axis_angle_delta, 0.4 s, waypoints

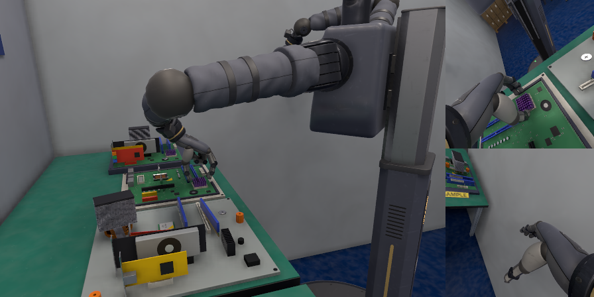R 460 -353 293, 0 0 -100, 100 0 0, 96, tips 15 -12 123, 21 106 124, 4 106 125, -13 107 122, -28 104 102. L 401 262 39, 0 0 -100, 61 79 0, 44, tips 15 -17 124, 23 -76 125, 6 -76 126, -10 -41 64, -21 -38 58. Base. Camera -202 921 388, 59 -76 -29, -80 -60 -3

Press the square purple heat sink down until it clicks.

right position: 0.0 0.0 0.0; rotation: 0.15 -0.99 -0.02 0.1
left position: 0.3 -0.2 0.6; rotation: 0.25 0.82 -0.51 0.1; gripper: 4.2; thumb: 0.0 -0.2 0.0; index: 0.0 0.1 0.0; middle: 0.0 0.3 0.0; ring: 0.0 0.1 0.2; little: 0.0 -0.1 0.2
base: 0.0 0.0 0.0
